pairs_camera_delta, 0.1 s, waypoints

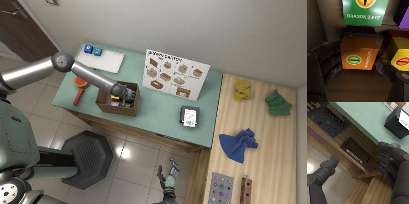R 81 386 1067, -1 -59 81, 82 -46 -33, 70, tips 0 -45 145, 23 43 147, 0 43 146, -23 43 147. L -181 -45 1251, 4 8 100, -99 -13 5, 52, tips 0 36 145, 23 -34 146, 0 -34 147, -23 -34 146. Base. Camera 1224, 0 -35 -94

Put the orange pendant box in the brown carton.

R: position x=+1 y=+0 z=+0 rotation rx=-0.1 ry=-0.1 rz=-0.5 grip=+1 thumb thumb_x=+0 thumb_y=+0 thumb_z=+0 index index_x=+0 index_y=+0 index_z=+0 middle middle_x=+0 middle_y=+0 middle_z=+0 ring ring_x=+0 ring_y=+0 ring_z=+0 | L: position x=+0 y=+0 z=+0 rotation rx=-0.1 ry=-0.1 rz=+0.1 grip=+2 thumb thumb_x=+0 thumb_y=+1 thumb_z=+0 index index_x=+0 index_y=-1 index_z=+1 middle middle_x=+0 middle_y=-1 middle_z=+1 ring ring_x=+0 ring_y=-1 ring_z=+1 | base forward=+0 left=+0 turn_left=+0.0
